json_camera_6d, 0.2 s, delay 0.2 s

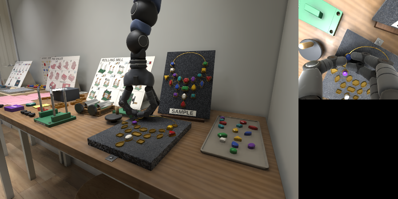R -36 62 588, 1 97 22, 99 2 -16, 3, tips 0 -15 159, 15 16 162, -15 5 157. Base. Camera 228, -1 -97 -23
{"arm": {"position": [-0.036, 0.062, 0.588], "rotation": [0.161, -0.221, 0.962, 0.987, 0.023, -0.160], "gripper": 0.003, "thumb": [0.000, -0.015, 0.159], "index": [0.015, 0.016, 0.162], "middle": [-0.015, 0.005, 0.157]}, "base": [0.000, 0.000, 0.000]}

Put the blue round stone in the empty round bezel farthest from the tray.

{"arm": {"position": [-0.036, 0.066, 0.589], "rotation": [0.161, -0.222, 0.962, 0.987, 0.023, -0.160], "gripper": 0.003, "thumb": [0.000, -0.017, 0.159], "index": [0.015, 0.016, 0.162], "middle": [-0.015, 0.006, 0.157]}, "base": [0.000, 0.000, 0.000]}
